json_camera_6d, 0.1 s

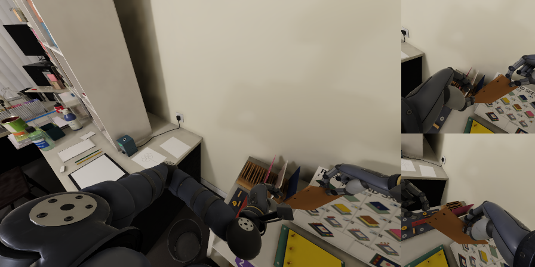R 395 173 414, -18 72 67, -7 -69 72, 0, tips 15 40 125, 23 55 125, 6 55 126, -10 42 56, -22 42 51. L 258 216 436, 86 35 38, 8 64 -76, 16, tips 15 -31 125, 24 -62 125, 6 -63 126, -10 -40 66, -21 -39 59. Base. Camera 740, 0 -77 -64
{"right": {"position": [0.395, 0.173, 0.414], "rotation": [-0.982, -0.079, -0.172, -0.072, -0.686, 0.724], "gripper": 0.000, "thumb": [0.015, 0.040, 0.125], "index": [0.023, 0.055, 0.125], "middle": [0.006, 0.055, 0.126], "ring": [-0.010, 0.042, 0.056], "little": [-0.022, 0.042, 0.051]}, "left": {"position": [0.258, 0.216, 0.436], "rotation": [0.513, -0.682, -0.521, 0.078, 0.642, -0.763], "gripper": 0.016, "thumb": [0.015, -0.031, 0.125], "index": [0.024, -0.062, 0.125], "middle": [0.006, -0.063, 0.126], "ring": [-0.010, -0.040, 0.066], "little": [-0.021, -0.039, 0.059]}, "base": [0.000, 0.000, 0.000]}

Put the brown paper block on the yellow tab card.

{"right": {"position": [0.395, 0.173, 0.415], "rotation": [-0.982, -0.079, -0.173, -0.073, -0.685, 0.725], "gripper": 0.000, "thumb": [0.017, 0.059, 0.117], "index": [0.022, 0.046, 0.122], "middle": [0.005, 0.045, 0.121], "ring": [-0.010, 0.042, 0.056], "little": [-0.022, 0.042, 0.051]}, "left": {"position": [0.277, 0.222, 0.446], "rotation": [0.522, -0.671, -0.527, 0.068, 0.648, -0.758], "gripper": 0.016, "thumb": [0.015, -0.031, 0.125], "index": [0.024, -0.062, 0.125], "middle": [0.006, -0.063, 0.126], "ring": [-0.010, -0.040, 0.066], "little": [-0.021, -0.040, 0.060]}, "base": [0.000, 0.000, 0.000]}
